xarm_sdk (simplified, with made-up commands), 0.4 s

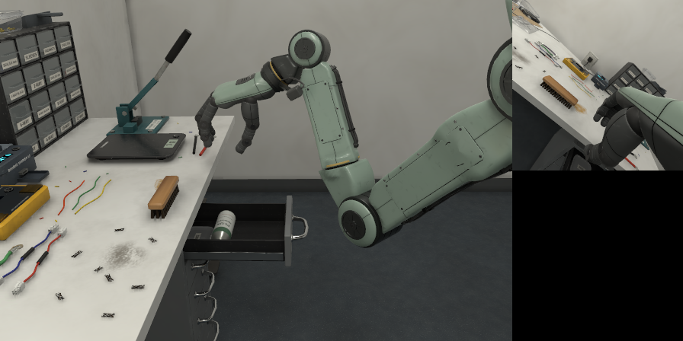R 554 -325 367, 27 -11 -96, 96 1 27, 50, tips 19 22 149, 28 90 150, 5 91 150, -16 92 146. Camera 390 622 709, 10 -91 -40, -100 -9 -4
arm.set_servo_cartesian([554.3, -325.1, 366.6, 164.4, 6.1, 88.7])
arm.set_gripper_position(366)
arm.move_thumb(19.4, 21.6, 148.6)
arm.move_index(27.5, 90.1, 150.2)
arm.move_middle(4.8, 90.6, 149.8)
arm.move_ring(-16.5, 91.6, 145.7)

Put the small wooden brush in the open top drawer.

arm.set_servo_cartesian([609.2, -238.4, 372.8, 163.2, 1.8, 89.4])
arm.set_gripper_position(369)
arm.move_thumb(19.5, 21.3, 148.6)
arm.move_index(27.5, 90.3, 150.3)
arm.move_middle(4.8, 89.8, 149.3)
arm.move_ring(-16.5, 91.4, 145.6)
